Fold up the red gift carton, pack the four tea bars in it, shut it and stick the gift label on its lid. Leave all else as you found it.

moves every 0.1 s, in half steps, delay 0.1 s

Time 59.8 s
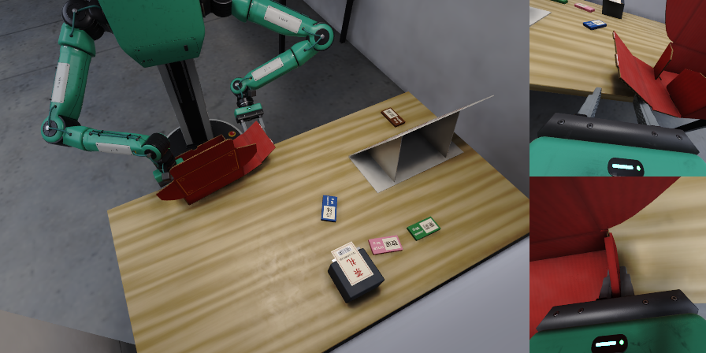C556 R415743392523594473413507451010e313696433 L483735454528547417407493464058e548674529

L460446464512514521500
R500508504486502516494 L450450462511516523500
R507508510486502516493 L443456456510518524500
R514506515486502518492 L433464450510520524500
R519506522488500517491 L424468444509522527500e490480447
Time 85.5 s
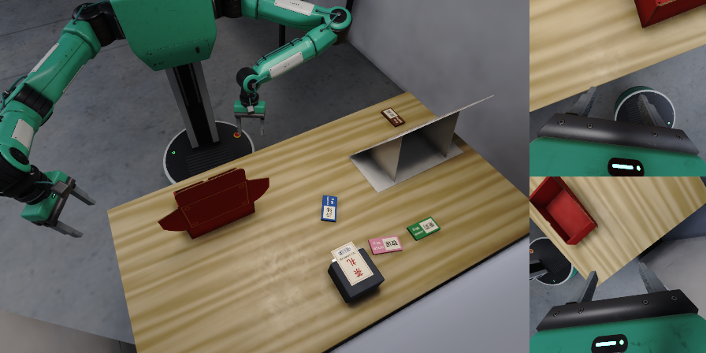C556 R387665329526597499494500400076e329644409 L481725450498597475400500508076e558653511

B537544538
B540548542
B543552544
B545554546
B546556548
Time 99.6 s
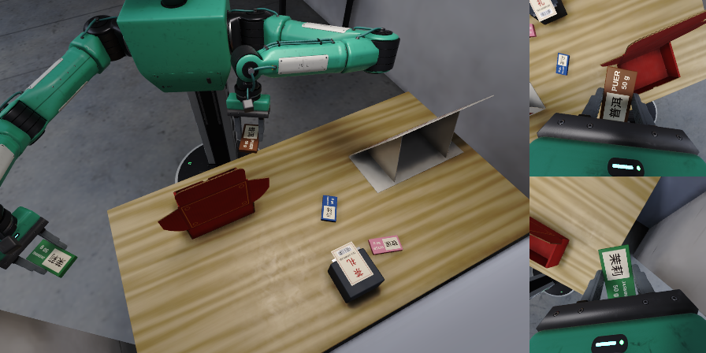C556 R373665305523597489458500409051e328645393 L480669394498597474401501511051e570628433

L392540470498472501500e391496395
L397552470499470503500e393512408
L405562469499470503500e393518421
L415574466498470501500
L426584467498470501500
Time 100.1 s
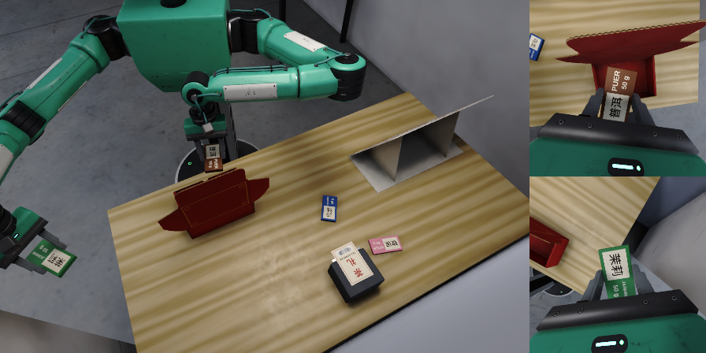C556 R372665305523597489458500409051e328645393 L452682385505597475401501485051e542627407

L440596469499470503500
L456606473499472503500
L471614476498476501500e454566478
Re510502497 L484618481498482501500e467566487
L495620489e479568494
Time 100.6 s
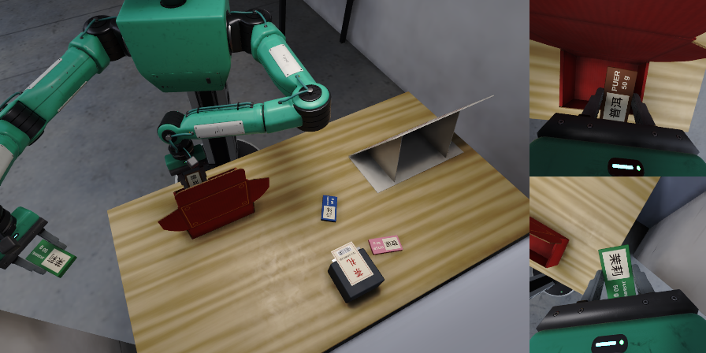C556 R372665305523597489458500409051e328645393 L437707377511597476408500460051e523640395

L502618495e487568500
L506614499500500500500e493570503
L504600500e491560504
L504576503
L504550503
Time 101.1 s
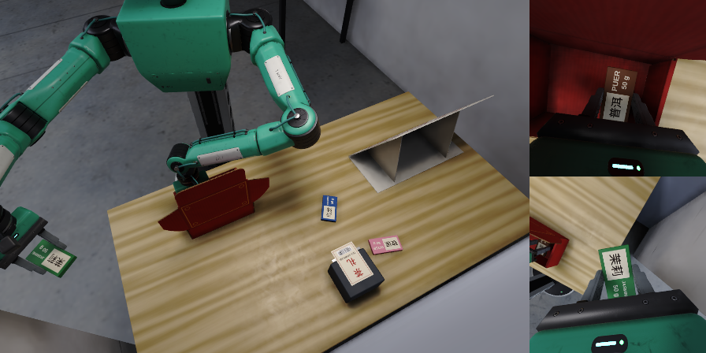C556 R372665305523597489458500409051e329646393 L436737375512597477410500456051e519657395

L502528504
L503518501500500500511
hold
hold
hold
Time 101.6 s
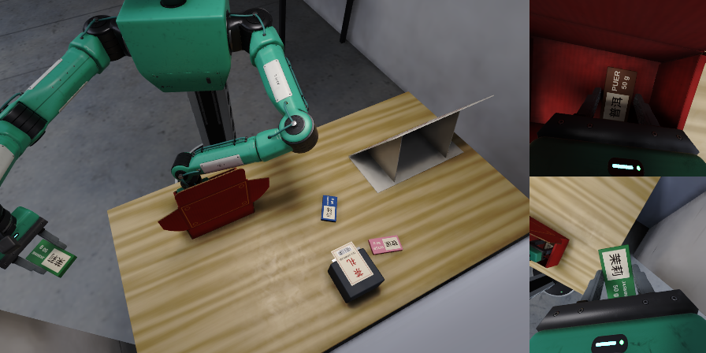C556 R372665305523597489458500409051e329646393 L436745375512597477410501456062e518662395

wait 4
L502498504
hold
hold
hold
R507494523 L501476502
R513494549500504500500e467512514 L501448502
R521508581500510500500e446534526 L501412502e511450495
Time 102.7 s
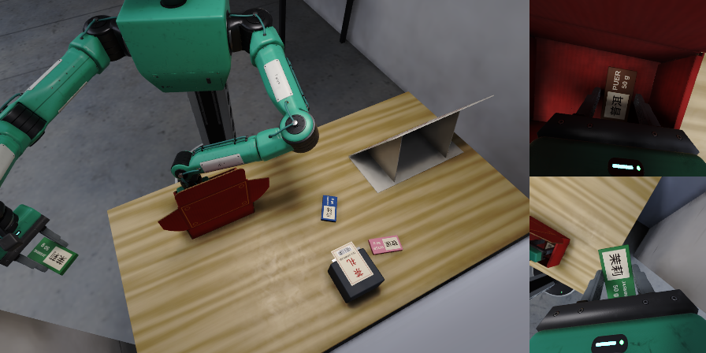C556 R373665308523597489458500409051e328646393 L437742375512597477410500456062e518661395

R530524603500514500500 L503388505498500501514e516438497
R539540617502516499500 L528392520500504500500e537438507
R543544617502518499500 L559414538503510501500e571448523
R551550615502518499500 L592444551504516500500e600460540
R558550610502518499500 L613468554507520501500
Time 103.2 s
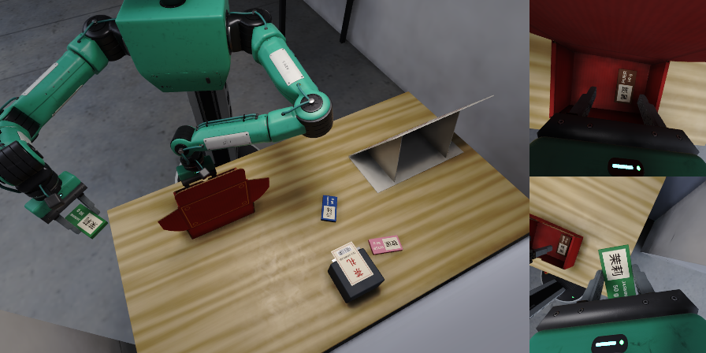C556 R381673334521597485445499416051e312658402 L444718381510597477408500461076e527647397

R562554605502520499500 L624486549509522500500
R567554601500522500500 L627492538508522498500
R571558597500522500500 L630498530506522499500e621490603
R577558589502522499500 L630500521506522499500e612490612
R583558580502524499500 L632504511506522499500e601494622
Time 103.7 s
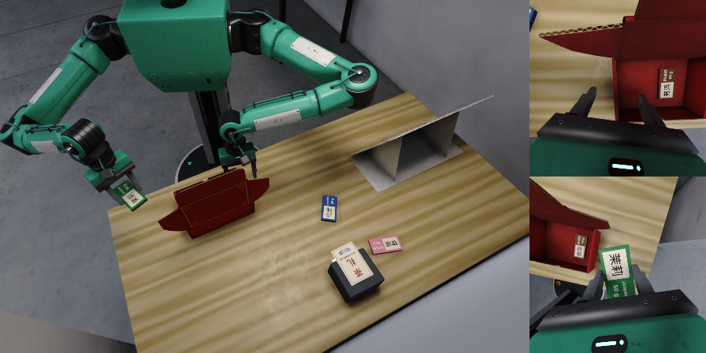C556 R398688360518597481430499428051e310670406 L476715391505598481402501480076e559643418

R590562572500524500500 L631506503506522499500e589496624
R597564557500524500500 L631508494506522499500e571502619
R601562542499526498500 L629506486506522499500e555500609
R601570524499526498500 L627512478506520499500e540502592
R596576509499524498500 L624512471506520499500
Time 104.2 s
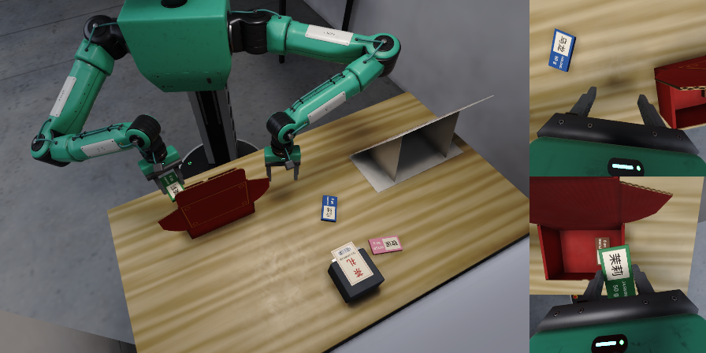C556 R423705375514597478416500446051e327682402 L510717390501599485400501500076e580642451

R577592498499518498500 L621514466506520499500
R554606492499512498500 L619516460506520499500
R525610492 L606518457505518497500
R505602497 L593518457504516498500
R496580502 L566518466502512499500
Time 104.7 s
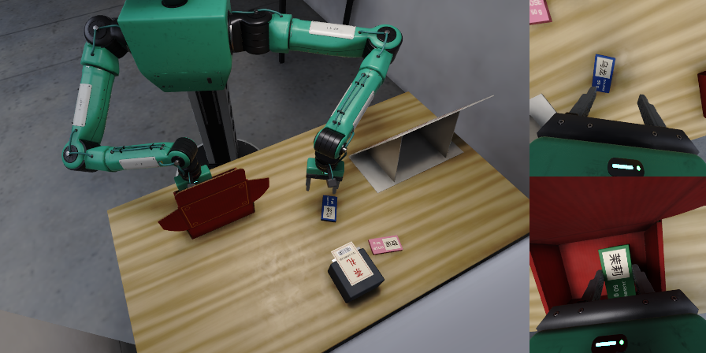C556 R438731374511597477410500457051e343695403 L541722380498600491401500517076e585643464

R495554503e495516513 L541516478
R496530502 L515510490
R496518502500500500511 L504502498
hold
R498500501
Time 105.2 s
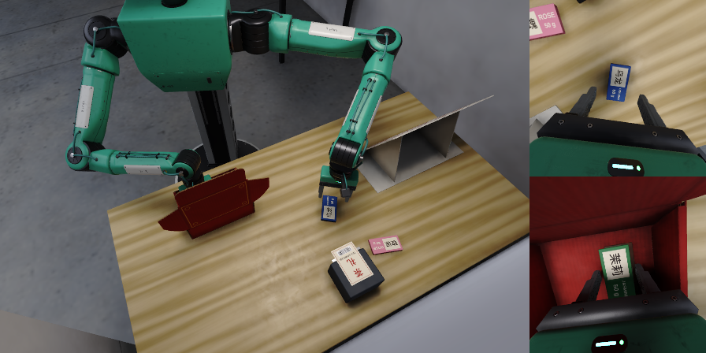C556 R438742374511597477410500456062e342700407 L549725376498600491402500521076e585644463

hold
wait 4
L496496500
R498496501 L494496501
hold
hold
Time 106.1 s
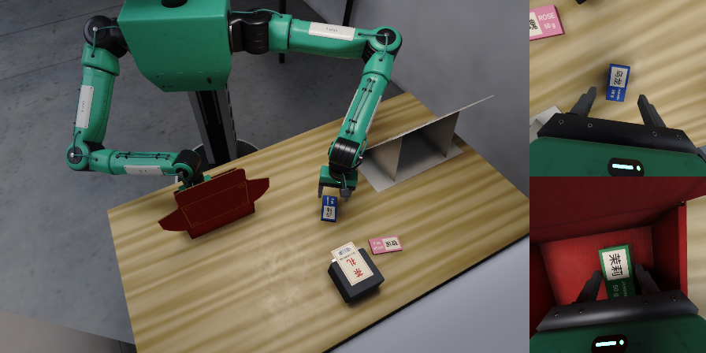C556 R438742374511597477410500456062e342700407 L548725376498600491402500521076e585644463

hold
R496476502 L499530503500498500500
R496450502 L499562503e493510477
R498416501 L499574503502498499500e490512471
R496394500502502499506 L498566501500498500500e490512471
R472394493514516493500 L499554503
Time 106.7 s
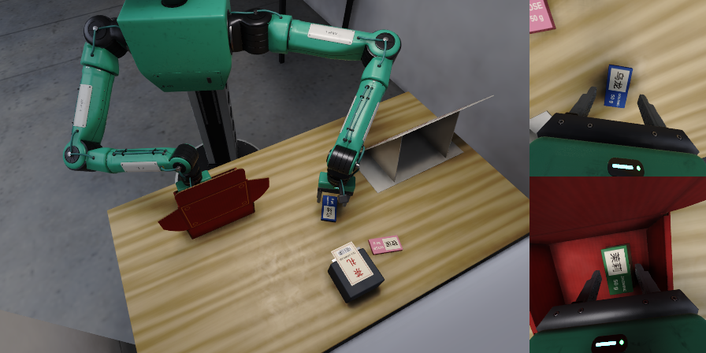C556 R438733374511597477410500457062e342696405 L548735376498600492402500519076e584645460

R446414489531532485500 L498540501
R423440484543544479500 L496528502
R415462481549550474500 L496518502500500500470
R414474479553554472500e426494527 L499508503
R415474477553556472500e424484526
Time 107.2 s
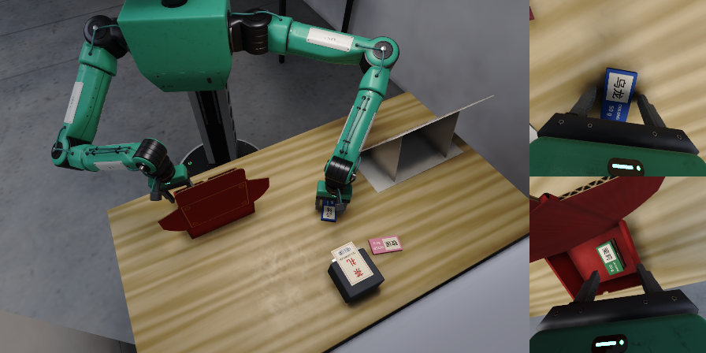C556 R424713371522598500403522487068e333693406 L548746376498600492402500519075e582648456

R417470476554556474500 L499498503
R421472479553554472500
R428472479549550474500
R437474480545546478500 L498498501499500498493
R455482484532534484500
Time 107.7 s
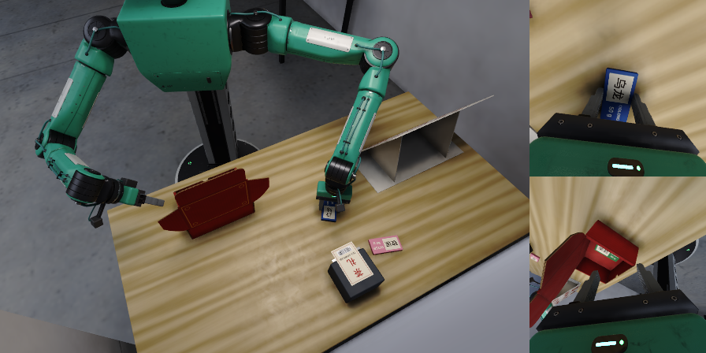C556 R403706364552582526419536547068e316693414 L548747376498600492402500519051e582648456

R469492491520520490500
R485498496509510496500
hold
hold
hold
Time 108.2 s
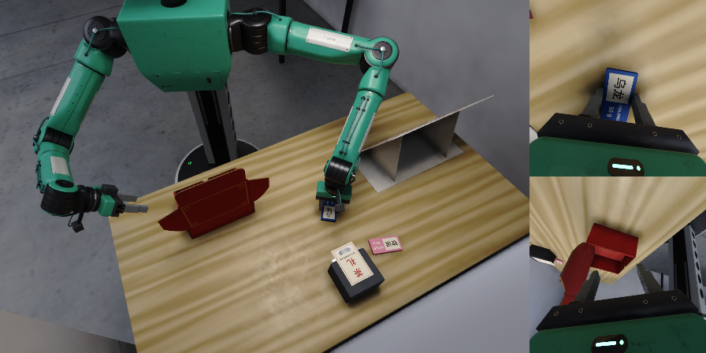C556 R396703361563572529432532566068e313695418 L548747376499600492402500519051e582648456

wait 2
L498476501
L494452505500498500500
L465434524500496500500
L433432546500494500500
L408440558500490500500
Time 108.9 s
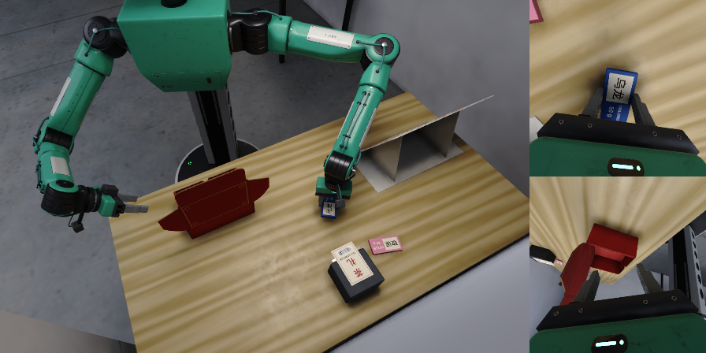C556 R397704361563572529432532566068e313695418 L546739377499600492402500517051e583646459

L398448561500486500500
R498498501 L390456558500484500500e495490480
L387460555501484502500e489488463
L385462551501484502500e484488448
L383466548500484500500
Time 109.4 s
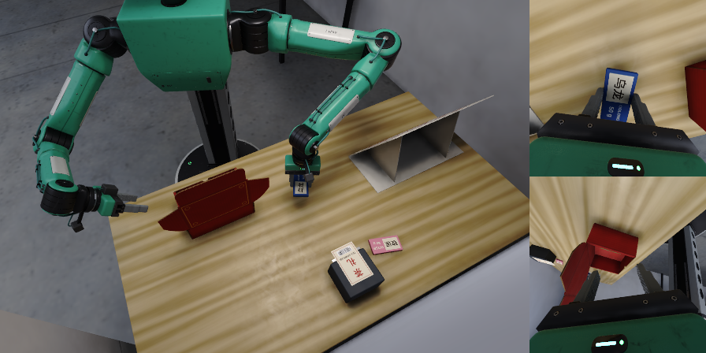C556 R396703361563572529432532566068e313694418 L519726392500600491400500505051e583644459

L380466541500482500500
L376468533501480502500
L375470523501478502500e432494387
L373472513500476500500e418494377
L372476493500474500500e405496377
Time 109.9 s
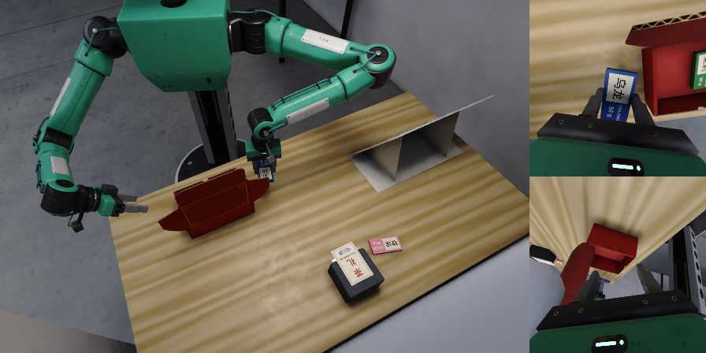C556 R396703361563572529432532566068e313695418 L489718400501600492401500488051e573642436

L377486475501472502500e394502387
L391502449499470503500e396506404
L408522434498470501500e405518424
L440558436498478501500e429538450
L470592452498488501500e456552473
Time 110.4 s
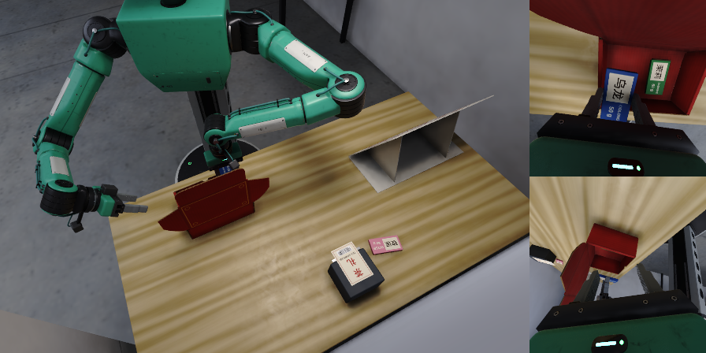C556 R396703361563572529432532566068e313695418 L459717391504600493407501463051e547643408

L492608475e477556489
L501604493
L504580500
L505554502
L503532501
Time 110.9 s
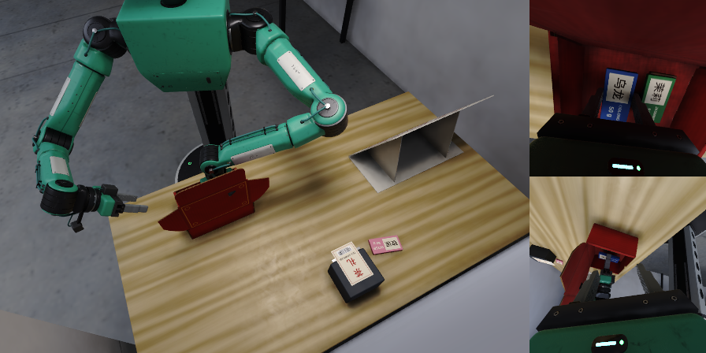C556 R396703361563572529432532566068e313695418 L455741384504600492409501458051e539657404

L503520501500500500511
hold
hold
hold
hold
hold
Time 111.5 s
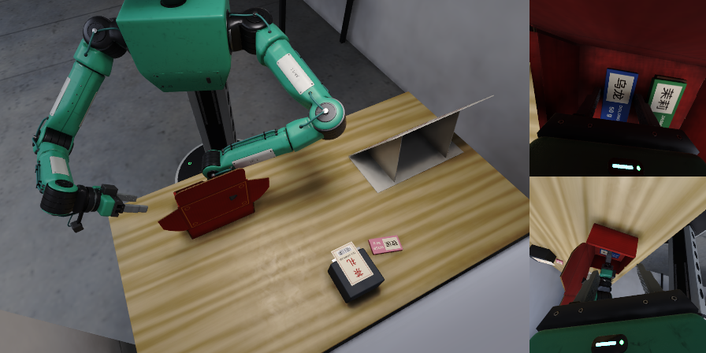C556 R396703361563572529432532566068e313695418 L455746384504600492409501458062e539659405

hold
hold
L502500504
L504500503
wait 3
L499476503
L499448503
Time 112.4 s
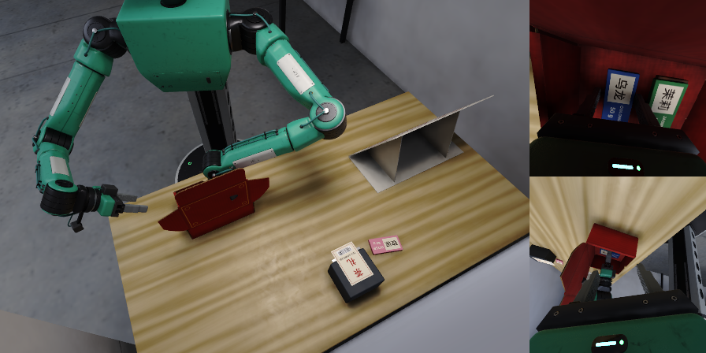C556 R396703361563572529432532566068e313695418 L456746384504600492409501458062e539660405

L500414500e510448497
L506392504500498500514
L527392518500494500500
L553410536500488500500
L584436546500478500500
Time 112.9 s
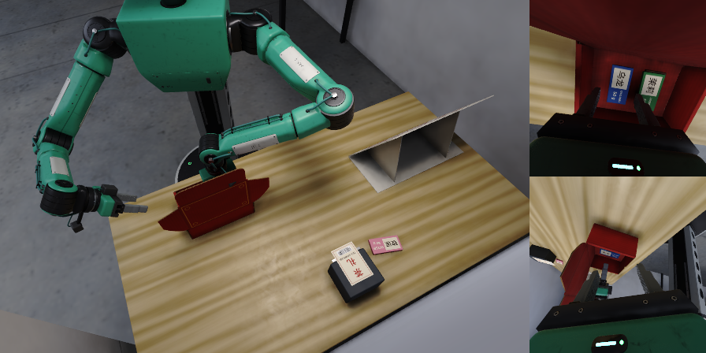C556 R396703361563572529432532566068e313695418 L457725386504600492410500457062e544648406

L608458548500468500500e596476578
L622474541500464500500e598482597
L628482531502462499500e597488608
L630488517502462499500e589496615
L630492506502462499500e576500614
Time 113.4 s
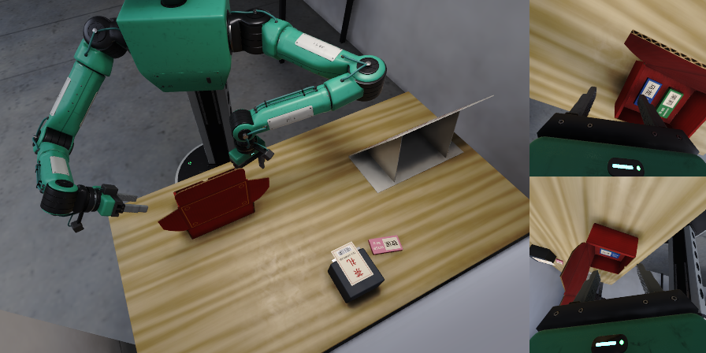C556 R396703361563572529432532566068e313695418 L484714396505600493424500435076e568642429

L630496493502464499500e558500605
L627498483499464498500e546500595
L624500471499464498500
L622502463499466498500
L620506453502466499500
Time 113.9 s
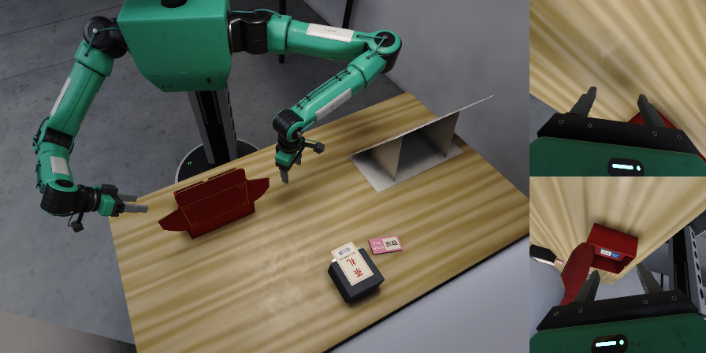C556 R396703361563572529432532566068e313695418 L518713393507600496450500414076e583642456

L614506447499468498500
L610508438499468498500
L607508432499470498500e497498484
L603510428499470498500e491498467
L598512423499472498500e487500455
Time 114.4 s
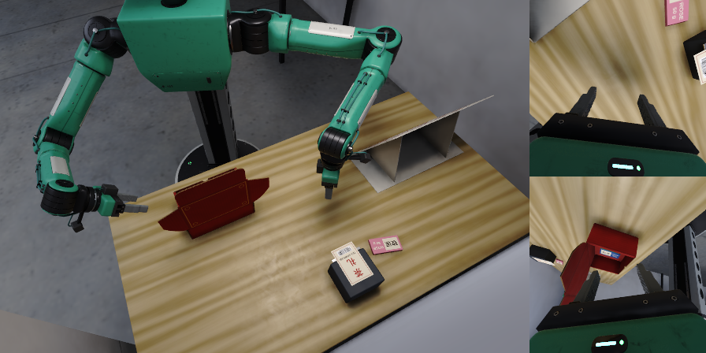C556 R397703361563572529432532566068e313695418 L548716379508600499477501403076e584643462

L593514417499472498500e479502443
L590514412499474498500
L585516410499474498500
L580518408497476499500
L570518410496478497500
